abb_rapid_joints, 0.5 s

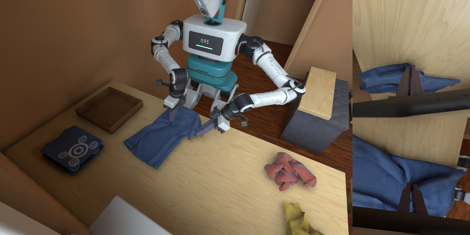R joints 94 -12 -91 43 -90 97 -37, 541 43 38, 1 -12 -99, -100 -3 -1, 7. L joints 60 56 -57 97 -86 67 -31, 538 193 22, 26 -55 -79, 90 44 0, 4. Torso joints 203. Base. Camera 1072 401 690, -59 -38 -71, -54 84 0
T_ROB_R: MoveAbsJ [93.8,-11.5,-91.5,43.3,-90.3,96.6,-37.2], vmax, fine, tool0;
T_ROB_R: g_MoveTo 6.8;
T_ROB_L: MoveAbsJ [60.2,56.3,-57.0,97.4,-86.2,66.6,-31.3], vmax, fine, tool0;
T_ROB_L: g_MoveTo 3.7;
Set_torso [202.7];
Set_base [0.0,0.0,0.0];

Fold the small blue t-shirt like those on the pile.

T_ROB_R: MoveAbsJ [96.6,-1.9,-87.6,54.1,-87.3,97.6,-35.6], vmax, fine, tool0;
T_ROB_R: g_MoveTo 7.8;
T_ROB_L: MoveAbsJ [62.7,57.8,-55.5,96.5,-82.9,71.6,-34.6], vmax, fine, tool0;
T_ROB_L: g_MoveTo 1.7;
Set_base [-0.1,0.0,0.0];
